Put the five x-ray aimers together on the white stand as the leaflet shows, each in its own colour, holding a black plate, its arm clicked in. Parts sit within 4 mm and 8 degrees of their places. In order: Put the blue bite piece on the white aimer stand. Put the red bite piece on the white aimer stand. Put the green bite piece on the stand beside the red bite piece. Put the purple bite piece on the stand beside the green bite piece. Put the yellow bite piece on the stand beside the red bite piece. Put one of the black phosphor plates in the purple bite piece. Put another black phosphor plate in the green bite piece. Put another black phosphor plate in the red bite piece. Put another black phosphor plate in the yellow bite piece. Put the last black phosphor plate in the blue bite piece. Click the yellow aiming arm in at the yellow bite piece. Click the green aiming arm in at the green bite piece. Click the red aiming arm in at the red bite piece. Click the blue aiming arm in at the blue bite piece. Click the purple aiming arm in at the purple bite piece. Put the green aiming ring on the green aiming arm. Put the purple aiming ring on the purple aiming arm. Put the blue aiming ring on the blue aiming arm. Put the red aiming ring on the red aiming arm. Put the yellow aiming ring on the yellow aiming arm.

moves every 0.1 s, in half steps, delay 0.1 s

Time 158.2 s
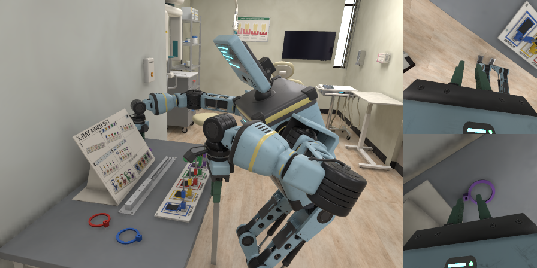C520 R419643594501600499545500589030e491582619 L512612421498600500488500599026e575577380

R501508496
R501504498500500500500
hold
hold
hold
R499502491
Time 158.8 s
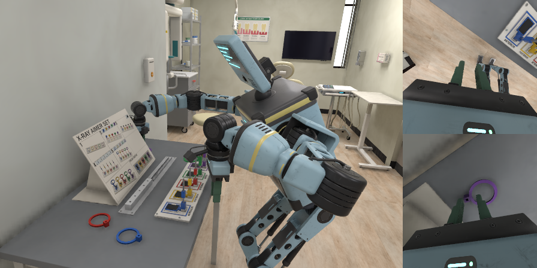C520 R419645593500600500547500588030e491583619 L512612421498600500488500599026e575577380

R498506485
R499512489
R499514497
R500516500
R500518500
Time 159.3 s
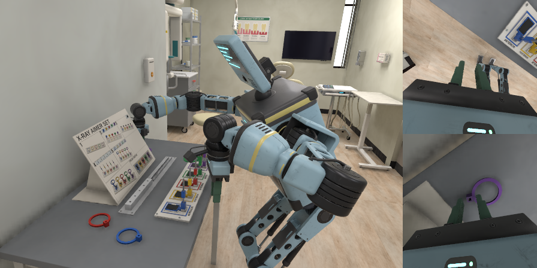C520 R419647591500600500547500588030e490584617 L512612421498600500488500599026e575577380

R500514500
R500510500
hold
hold
R498498499500500500470
